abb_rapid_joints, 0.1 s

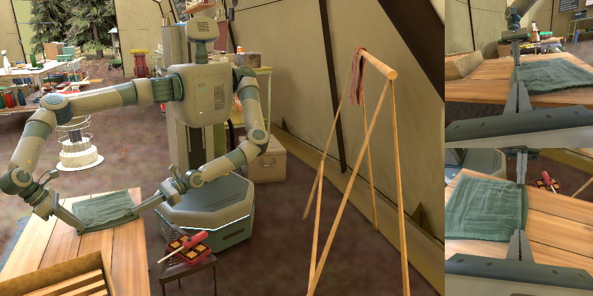R joints 96 94 -128 67 -43 77 -122, 342 -702 473, 10 56 -82, 98 -17 0, 2. L joints 55 -20 -105 68 -137 3 16, 359 -511 473, -9 -96 -26, -100 9 0, 2. Torso joints 350. Camera 1395 -799 1084, -78 52 -34, 57 82 -4
T_ROB_R: MoveAbsJ [96.4,93.5,-127.7,66.9,-43.5,76.9,-122.3], vmax, fine, tool0;
T_ROB_R: g_MoveTo 2.2;
T_ROB_L: MoveAbsJ [54.7,-19.8,-104.6,68.4,-137.2,2.6,16.4], vmax, fine, tool0;
T_ROB_L: g_MoveTo 2.4;
Set_torso [349.5];

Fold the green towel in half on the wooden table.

T_ROB_R: MoveAbsJ [96.8,95.7,-124.0,69.0,-46.9,79.1,-119.6], vmax, fine, tool0;
T_ROB_R: g_MoveTo 0.4;
T_ROB_L: MoveAbsJ [54.3,-19.0,-102.1,71.6,-138.0,5.9,15.7], vmax, fine, tool0;
T_ROB_L: g_MoveTo 0.5;
